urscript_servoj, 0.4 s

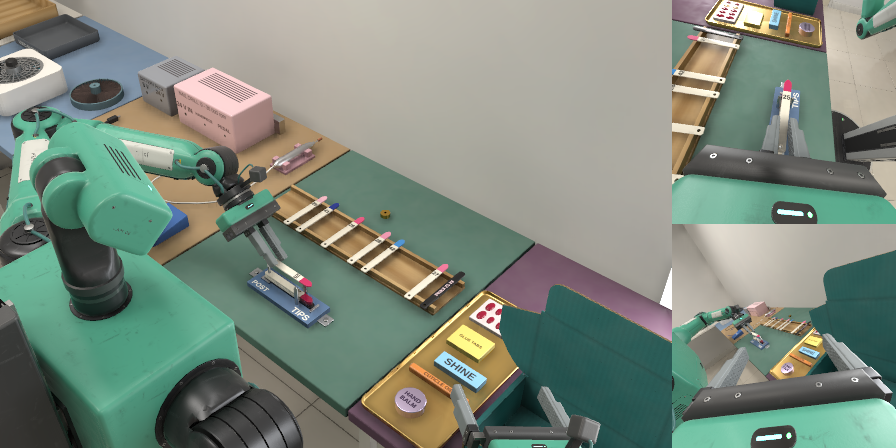R joints -7 41 65 126 -56 88 -14, 342 -439 241, 60 79 -14, 76 -61 -22, 110. L joints 88 64 -91 128 -65 46 -37, 442 117 82, -1 -75 -66, -100 1 1, 13. Torso joints 478. Base. Camera -228 -728 1030, 54 55 -63, 70 -72 -3
servoj([-0.1174, 0.7239, 1.1292, 2.2069, -0.9690, 1.5444, -0.2491]) # right
rq_move(0) # right
servoj([1.5391, 1.1102, -1.5913, 2.2367, -1.1326, 0.8034, -0.6497]) # left
rq_move(225) # left
set_torso([0.478])
set_base([0.000, 0.000, 0.0000])

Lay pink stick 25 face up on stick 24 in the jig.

servoj([1.5322, 1.1082, -1.5939, 2.2340, -1.1351, 0.8061, -0.6560]) # left
rq_move(234) # left
set_base([0.000, 0.000, -0.0002])
